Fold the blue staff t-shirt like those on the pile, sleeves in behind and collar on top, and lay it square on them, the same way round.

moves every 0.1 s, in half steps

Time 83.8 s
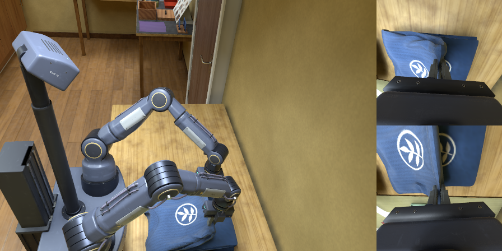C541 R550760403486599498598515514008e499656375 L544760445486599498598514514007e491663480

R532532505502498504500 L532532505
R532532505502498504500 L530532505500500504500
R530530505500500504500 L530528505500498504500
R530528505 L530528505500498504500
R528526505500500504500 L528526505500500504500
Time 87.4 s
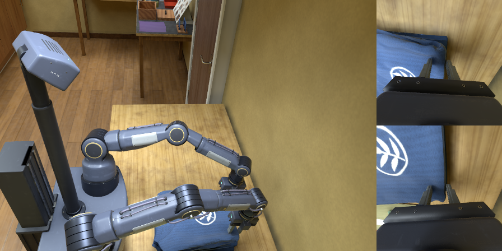C541 R577779407483598498597517514040e519692383 L571779449482598498597518514040e508697469

R508494501501500494500 L508494501501500494500
R510492501503500492500 L510492501501500492500
R512488501503498492500 L512488501501500492500
R512484501501500492504 L512484501501500492504
R512482503501500492500 L512482501501500492500
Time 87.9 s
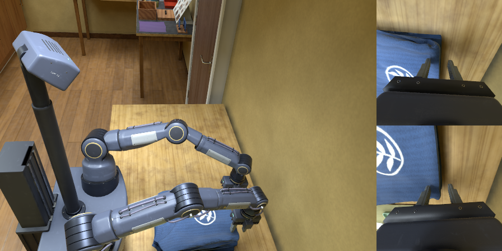C541 R581776408490599499598510514044e518689383 L575776450489599499598511514044e508695469

R510478501501500492500 L510480501501500492500
R508472501501500492500 L508474501501500492500
R504468500501500492506 L504468500503500492506
R500462500501500492500 L500462500503500492500
R498458500501500492504 L498456500501500492504
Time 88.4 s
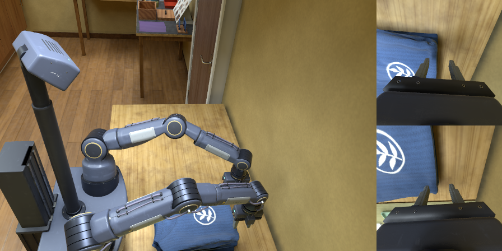C541 R583767408497600500599503514054e516683382 L577768450497600500599503514054e506688470

R496458500501500492500 L496456502501500492500
R494458499501500494500 L494458499501500494500
R492464499 L492466499
R492476497 L492476499
R496486500 L496484500
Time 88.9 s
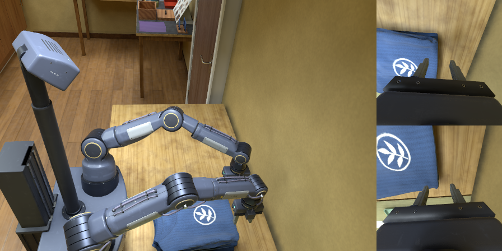C541 R582759408500600500599500514054e512675380 L576759450500600500599500514054e503680472

R498494500500500500503 L496494498500500500503
hold
R496500500
hold
hold
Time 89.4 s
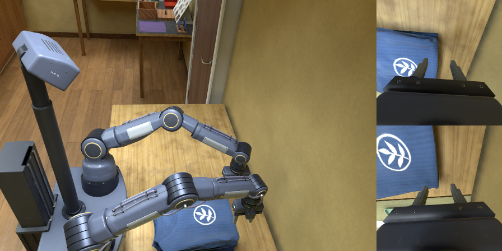C541 R582759408500600500599500514057e512675381 L576759450500600500599500514057e503680472

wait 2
R496494498 L496494502
R492488497 L492488501
R487478495 L486478500
R483468492500500500505 L482468502500500500505
R475458491 L475458503
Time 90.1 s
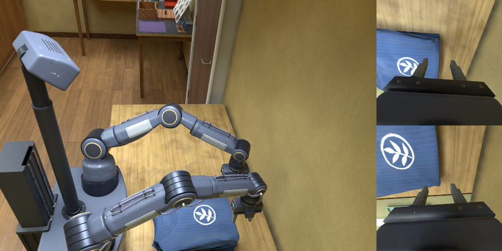C541 R580754407500600500599500514057e510671379 L573754450500600500599500514057e500676473

R469452489500500500509 L469450505500500500509
R463446484 L461444504
R458440481500500500514 L457440505500500500514
R452438481e458448481 L449440507
R446440478500500500506e452448479 L443440508500500500506
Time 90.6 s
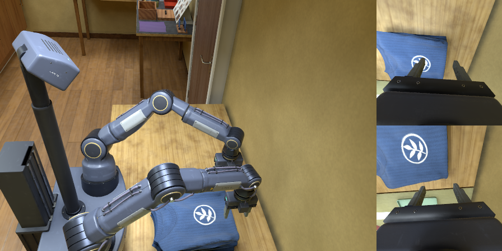C541 R570740403501600500599499514071e500656374 L563740452500600500599500514071e491662478

R438442475e447448472 L435440509
R433444471500500502506 L431444509500500500506
R427444468 L425444510
R425446466500500500506 L421446510500500502506
R421446463 L414446511
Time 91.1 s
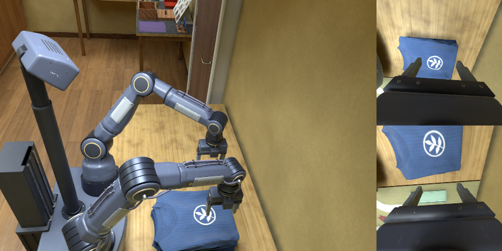C541 R551724395501600500599499514089e482642363 L544724455501600500599499514089e473648484

R417446463500500502506 L410448510500500502505
R414452463 L408452510
R415458463498500500505 L410458510500500500505
R417462463 L410462510
R419466463500500502504 L413468509500500502505
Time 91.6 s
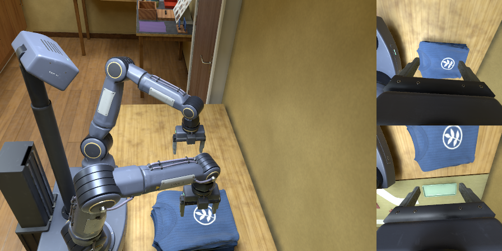C541 R528712385502600500599499514100e461635348 L519712458501600500599499514099e448638489

R425472466 L417474509
R431478468500500502504 L423478510500500502503
R437484471 L431482509
R442486474 L439486506
R452490479 L447490504
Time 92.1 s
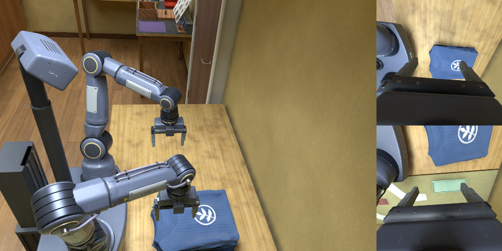C541 R510706377501600500599499514108e444636335 L499706461500600500599500515107e428636491

R462494484 L457494503500500500503
R475496489 L472496503
R483496492 L484498502
L492498501
hold
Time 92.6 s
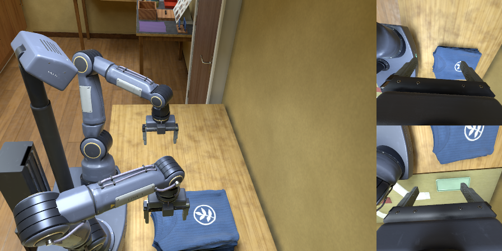C541 R503705374500600500599500514108e439637331 L492705462500600500599500515110e421636492

hold
hold
hold
hold
hold
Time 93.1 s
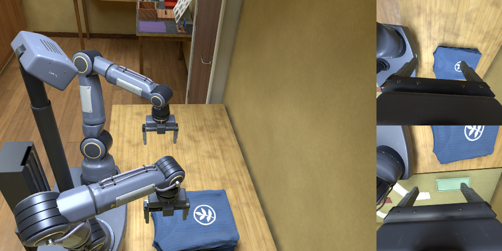C541 R503705374500600500599500514108e439637331 L492705462500600500599500515110e421636492

hold
hold
hold
hold
hold
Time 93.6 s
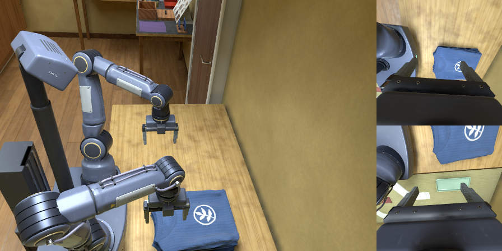C541 R503705374500600500599500514108e439637331 L492705462500600500599500515110e421636492

done
